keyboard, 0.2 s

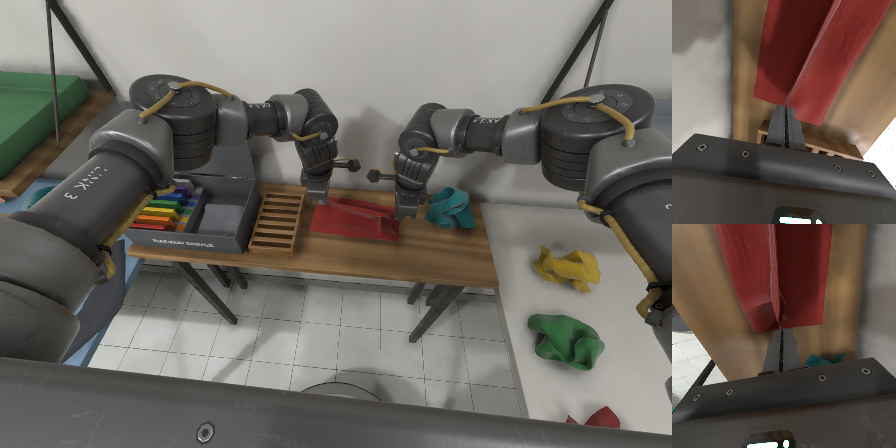R 169 620 469, 1 100 9, 10 -9 99, 2. L -38 612 521, 2 99 16, -10 16 -98, 2. Base. Head 6 54. Camera 680, 0 81 58, 100 0 0

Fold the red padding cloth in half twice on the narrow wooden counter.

R> d1 f8 w9 i1 x2 L> d2 f11 w11 i1 x2
